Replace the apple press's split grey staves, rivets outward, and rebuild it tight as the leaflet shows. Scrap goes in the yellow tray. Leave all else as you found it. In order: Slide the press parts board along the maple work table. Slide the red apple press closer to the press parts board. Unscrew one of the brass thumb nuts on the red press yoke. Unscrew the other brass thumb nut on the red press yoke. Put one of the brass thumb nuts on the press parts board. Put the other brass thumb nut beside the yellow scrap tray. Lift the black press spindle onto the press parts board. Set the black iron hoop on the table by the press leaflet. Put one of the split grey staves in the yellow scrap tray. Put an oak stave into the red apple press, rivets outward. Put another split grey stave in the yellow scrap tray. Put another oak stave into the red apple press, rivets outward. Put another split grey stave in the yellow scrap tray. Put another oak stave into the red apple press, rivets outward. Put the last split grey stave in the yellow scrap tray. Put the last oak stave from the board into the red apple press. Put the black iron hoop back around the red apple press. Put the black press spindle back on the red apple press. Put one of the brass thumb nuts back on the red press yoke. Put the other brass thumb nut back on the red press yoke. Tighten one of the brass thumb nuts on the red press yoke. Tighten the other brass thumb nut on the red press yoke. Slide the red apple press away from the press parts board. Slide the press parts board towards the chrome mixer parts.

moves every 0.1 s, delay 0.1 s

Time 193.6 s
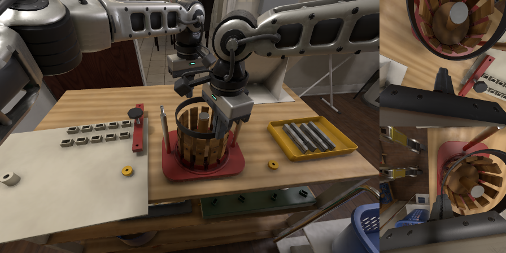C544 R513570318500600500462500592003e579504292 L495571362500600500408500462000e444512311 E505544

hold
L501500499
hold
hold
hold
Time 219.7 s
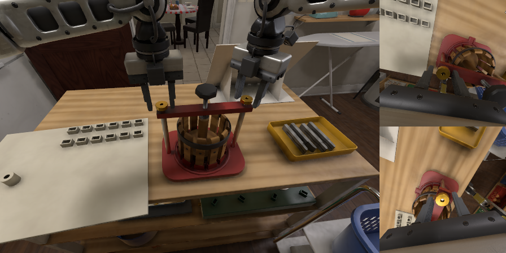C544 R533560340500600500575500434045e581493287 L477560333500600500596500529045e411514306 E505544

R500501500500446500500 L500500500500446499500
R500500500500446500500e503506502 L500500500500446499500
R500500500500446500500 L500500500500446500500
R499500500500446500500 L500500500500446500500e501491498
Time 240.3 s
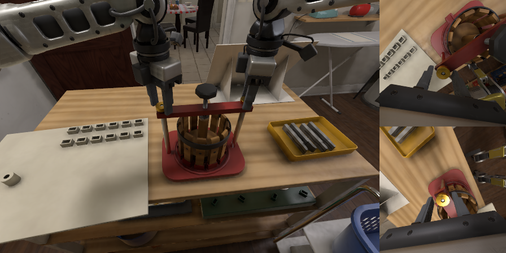C544 R533561340500600501481501402045e578489285 L477560333500600500574500433045e411517307 E505544

R500500500500448500500 L500499500501448499500
R500500500500446500500 L500500500501446499500
R500500500500446500500 L500500500500446500500
R500500500500446499500 L501500500499446500500
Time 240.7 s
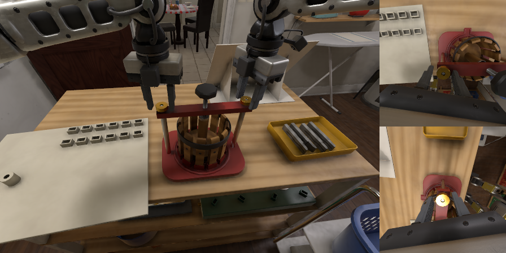C544 R533561340500600501551500414045e581493287 L477560333500600501600500499045e411515306 E505544

R500500500500446499500e503507502 L501500500500446500500e500493499
R500500500500446500500 L500500500500446500500
R500500500500446500500 L500500500500446499500
R500501500500446500500 L500500500500446499500
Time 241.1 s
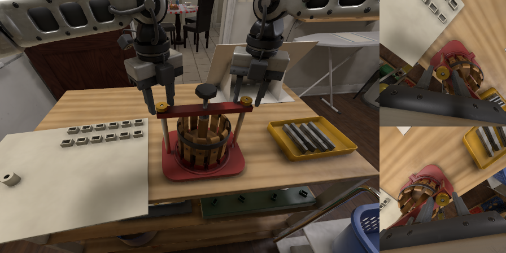C544 R533561340500600500598500479045e583497288 L477560333500600500569500573045e411513306 E505544

R500500500500446500500 L500500500500446500500
R500500500500446500500e501505501 L500500500500446500500e500492499
R500500500500446499500 L500500500500446500500
R500500500500446499500 L499500500500446500500
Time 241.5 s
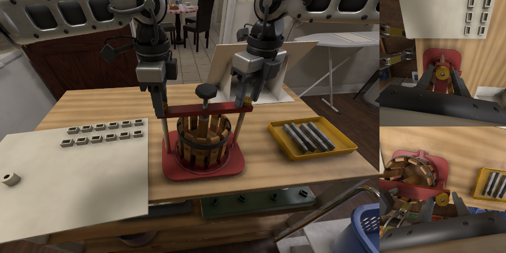C544 R533561340500600501582500558045e584501289 L477560333500600500493500600045e411511305 E505544

R500500500499447500500 L500500500500446500500
R500500500499447500500 L500500500500446500500
R500500500500446500500 L500500500500446500500e501492498
R500500500500446500500 L500500500500446500500
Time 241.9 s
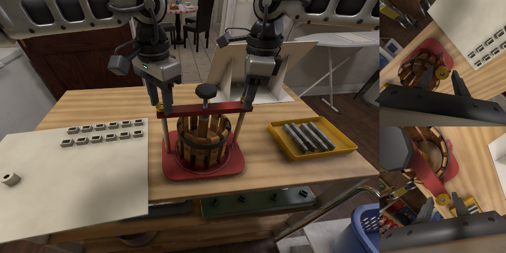C544 R533560340500600500524500597045e585505290 L477560333500600500429500571045e411509305 E505544

R500500500500446500500e501504501 L500499500500446500500
R500500500500446500500 L500500500500446500500
R500500500500446500500 L500500500500446500500
R500501500500446500500 L500500500500447500500
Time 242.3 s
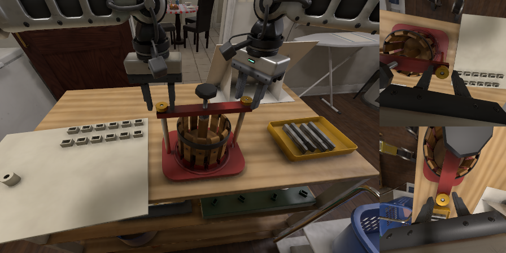C544 R533560340500600501437500578045e586507290 L477560333500600500401500486045e411505304 E505544

R500500500500446500500 L500500500500447500500e502490497
R500500500500446499500 L500500500500446500500
R500500500500446499500e499502501 L500499500500446500500
R499500500500450500500 L500500500500450500500
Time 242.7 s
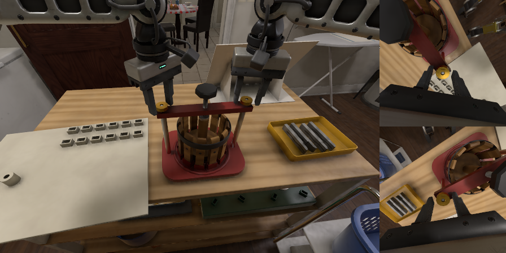C544 R534561340500600501400500507045e586510291 L477560333500600500442500418045e412502302 E505544

R500500500500469500500 L500500500500469500500
R501500500500489500500 L500500499500489500500
R500500500
R499500500500500500460 L500500500500500500460
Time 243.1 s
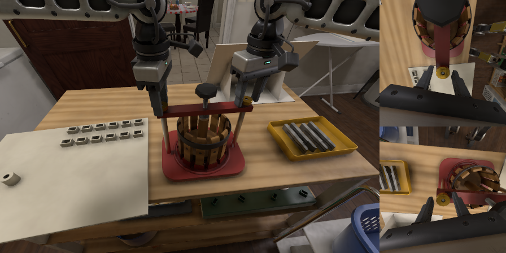C544 R534560340500600501409500459045e587511291 L477560333500600500487500401045e412500302 E505544

R499500500500500500460 L500500501500500500460
R501500500500501500469 L500500500500500500464
hold
R501500500500504500500 L500500500500504500500
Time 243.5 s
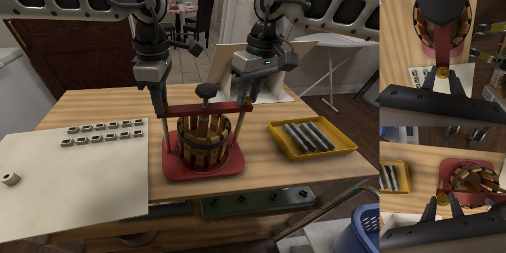C544 R533560340500600501409500459030e587511291 L477560333500600500488500401030e412500302 E505544

R500500500500521500500 L500500500500522500500
R500500500500540500500 L500500500500541500500
R501500500500549500500 L500500500500549500500
R501500500500551500500e499493499 L500500500500550500500
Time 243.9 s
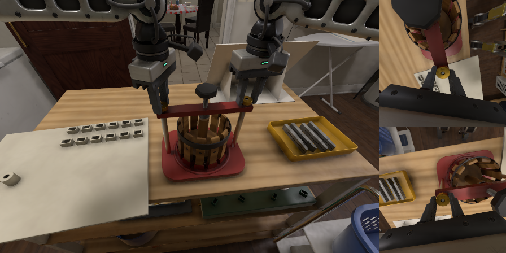C544 R533560340500600501401500490030e586510291 L477560333500600500457500410030e412501302 E505544

R501500500500551500500 L500500499500550500500
R501500500500551500500 L500500499500551500500
R501500500500551500500 L500500499500551500500e499504501
R501500500500551500500 L499500499500551500500
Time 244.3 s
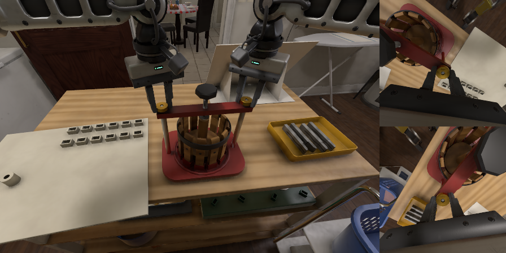C544 R533561340500600500422500562030e586508290 L477560333500600500406500465030e412505303 E505544

R501500500500551500500e499491497 L499500499500551501500
R501500500500551500500 L499500499500551501500
R501500500500551500500 L499500499500550500500
R501500500500551500500 L499500499500550500500
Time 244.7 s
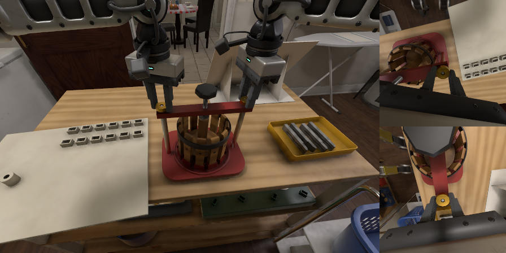C544 R533561340500600500478500597030e585505290 L478560333500600500405500532030e411507304 E505544

R501500500500550500500 L499500500500551501500
R501500500500550500500 L499500500500551501500e500503501
R501500500500551500500 L499500500500550500500
R501500500500551500500 L499500500501551500500
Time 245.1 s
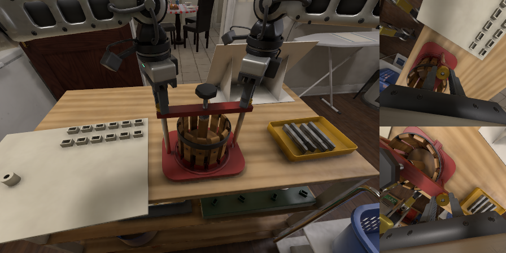C544 R533561340500600500560500580030e585503289 L478561333500600500463500593029e411510305 E505544

R501500500500551500500e496489497 L499500500501551500500
R501500500500551500500 L499500500501550500500
R501500500500551500500 L499500500501551500500
R501500500500547500500 L499500500501548501500e500500500
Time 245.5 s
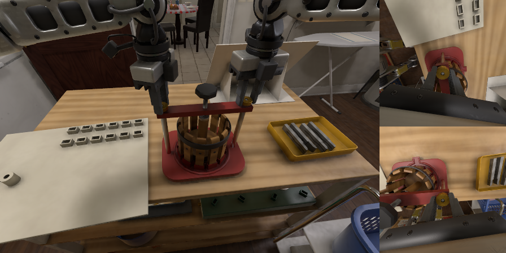C544 R533561340500600501599500516030e583499288 L477560333500600500537500593029e411513305 E505544

R501500500500530500500 L499500500501530501500
R501500500500512500500 L499500500500512500500
hold
hold
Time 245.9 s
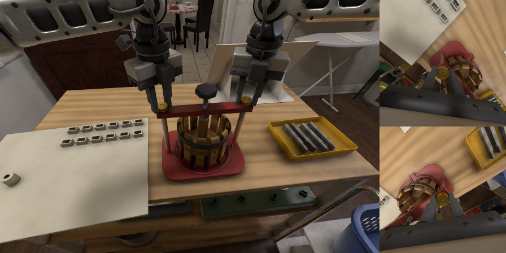C544 R533561340500600501596500472030e583497288 L477560333500600500573500568029e411513306 E505544

R501500500500502500515 L499500500500502501516
hold
hold
hold
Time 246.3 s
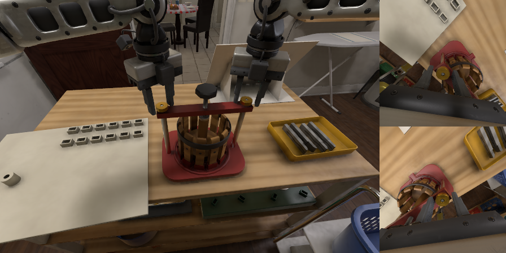C544 R533561340500600500596500471044e583497288 L477560333500600500574500567045e411513306 E505544

R499499500 L500499500
R499494500 L501495500
R500488500 L501489499
R500482500 L500482499
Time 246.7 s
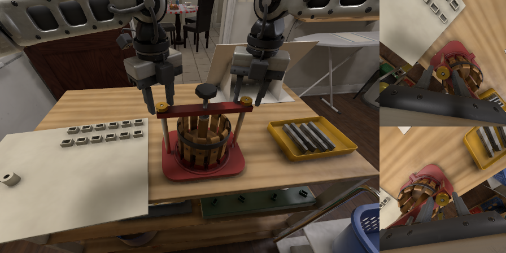C544 R533560340500600500595500470045e583497288 L477560333500600500575500567045e411512306 E505544

R500478499 L500478500
R500481499 L500480500
R500486500500499499500 L500485500501501500500
R501492500503495499500 L498492499502505501500
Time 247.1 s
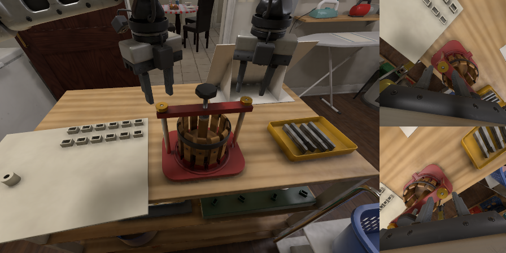C544 R534551340500600501595500470045e582494286 L477551333500600500575500567045e412509305 E505544

R504497500506491499500 L496496498505511503500
R508498499512484498500 L495496497509519506500
R510498499517478498500 L493494495513526507500
R510497499519475500500 L492493494515530507500
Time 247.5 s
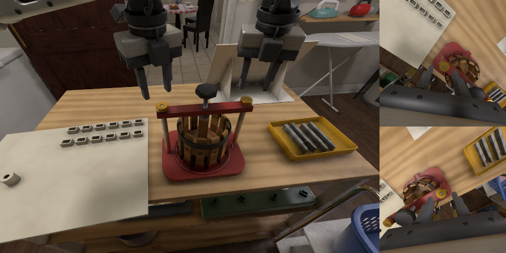C544 R535549340501599511599500485045e586492283 L476548332496600509585499553045e411507304 E505544

R509497498520473501500 L493493495516532506500
R509497498520473503500 L494493495517532503500
R508496497519473506497e538518469 L495493495518531501492
R507495496518473508500 L496492494517531499500
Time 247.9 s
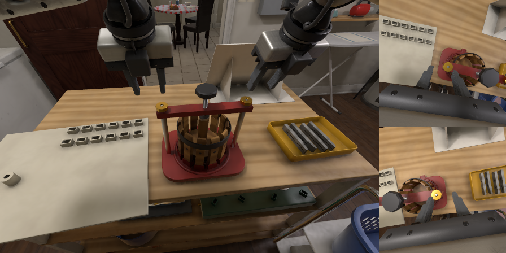C544 R539548339490592539597500525045e601496272 L473545330498594535600499508045e403506300 E505544

R506495496518474509492 L497492493517532497492e464511475
R505496495516474511500 L498493492516531495500e462515470
R505495494515473512493 L498493492514529494500
R506495493514474513500 L499494494511522495500
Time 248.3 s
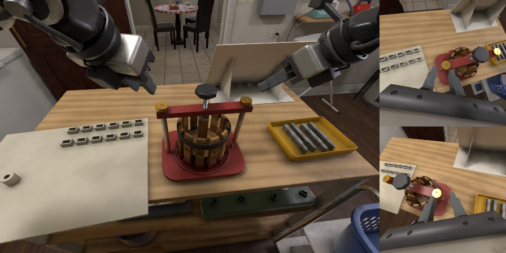C544 R542546337459576551579501561036e616508258 L471542327524581554592499460029e388511289 E505544

R506495493512476514500 L500496496507514497500
R505496495509482511500 L500498498503507498500
R503497497506488507500 L500500500500502499497
R500498498503494503500 L500500500500500500497
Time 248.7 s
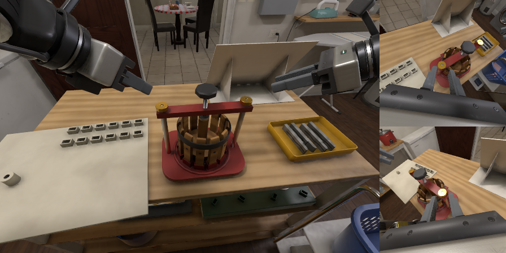C544 R545544334430556544554501584029e622520249 L471540325541573555580501440029e379517281 E505544

R500500500501498501500
L500500500
hold
hold
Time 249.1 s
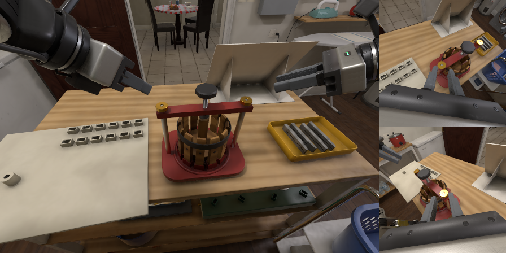C544 R545543334426553542549500587029e622521249 L471540325541573555580501439026e380517281 E505544

hold
R500501500 L500502500
R500505500e500504500 L500506500e500505499
R500512500e500510500 L500511500e500511499
R500516500e500517500 L500516500e500517500
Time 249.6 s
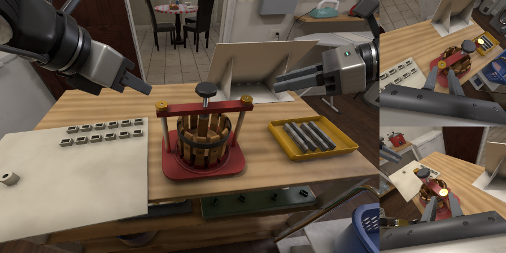C544 R545543334426553542549500587029e622519249 L471540325541573555580501440026e380515281 E505544

R500521500e500521500 L500521500e500521500
R500526500e500524500 L500526500e499524500
R500527500e500524500 L500527500e499524500
R500523500e500521500 L500523500e499522500
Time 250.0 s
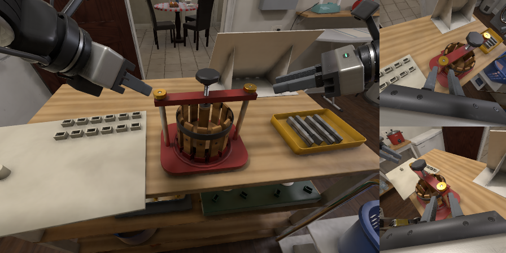C544 R545544334426553542549500587029e622520249 L471541325541573555580500440026e379516280 E505544

R500520500e500519500 L500520500e500520499
R500520500e500520500 L500520500e500521499
R500522500e500522500 L500523500e500522500
R500523500e500522500 L500523500e500522500
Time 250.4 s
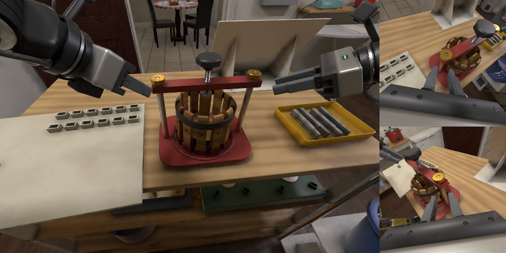C544 R545545334426553542549500587029e622521249 L471541325541573555580501440026e379517280 E505544

R500521500e500522500 L500521500e500522500
R500521499e500522500 L500521500e500522500
R500521500e500522500 L500521500e500522500
R500522500e500522500 L500521500e500522500
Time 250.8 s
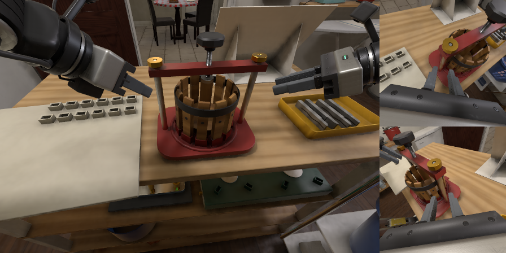C544 R545545334426553542549500587029e622520249 L471542325541573555580501440026e379516280 E505544

R500522500e500522500 L500522500e500522500
R500522500e500522500 L500522500e500522500
R500520500e500522500 L500520500e500521500
R500516500e500521500 L500516500e500520500
